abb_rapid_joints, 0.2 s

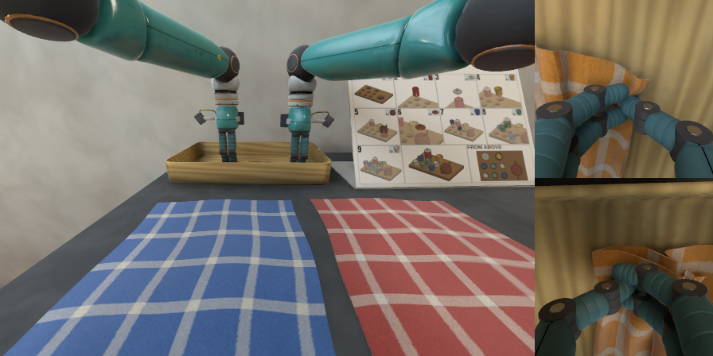R joints 99 25 -56 43 71 -92 -144, 652 -77 818, 0 1 -100, -100 -1 0, 0, tips 0 2 141, 12 -1 142, -12 -5 142. L joints 106 22 -68 26 -98 85 27, 683 103 821, 2 1 -100, 100 1 2, 0, tips 0 6 145, 12 -4 145, -12 -3 146. Torso joints 409. Base. Head 0 23. Camera 192 0 974, 92 0 -39, 0 -100 0
T_ROB_R: MoveAbsJ [99.4,25.0,-56.3,43.2,70.8,-91.5,-144.2], vmax, fine, tool0;
T_ROB_R: g_MoveTo 0.0;
T_ROB_R: Set_thumb [0.0,1.6,140.6];
T_ROB_R: Set_index [11.5,-1.5,141.8];
T_ROB_R: Set_middle [-11.5,-4.5,142.4];
T_ROB_L: MoveAbsJ [105.9,21.9,-68.3,25.9,-98.5,85.3,26.8], vmax, fine, tool0;
T_ROB_L: g_MoveTo 0.0;
T_ROB_L: Set_thumb [0.0,5.7,144.8];
T_ROB_L: Set_index [11.5,-4.0,144.6];
T_ROB_L: Set_middle [-11.5,-3.2,145.8];
Set_torso [409.5];
Set_base [0.0,0.0,0.0];
Set_head [0.0,22.9];

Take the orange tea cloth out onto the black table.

T_ROB_R: MoveAbsJ [98.9,25.4,-56.1,44.5,70.9,-92.1,-143.0], vmax, fine, tool0;
T_ROB_R: Set_thumb [0.0,17.2,130.4];
T_ROB_R: Set_index [11.5,-11.9,135.7];
T_ROB_R: Set_middle [-11.5,-16.2,134.7];
T_ROB_L: MoveAbsJ [105.8,21.6,-68.3,25.4,-98.5,85.1,26.5], vmax, fine, tool0;
T_ROB_L: g_MoveTo 0.4;
T_ROB_L: Set_thumb [0.0,-20.8,127.6];
T_ROB_L: Set_index [11.5,13.4,135.0];
T_ROB_L: Set_middle [-11.5,17.0,134.4];
Set_base [0.0,0.2,0.0];
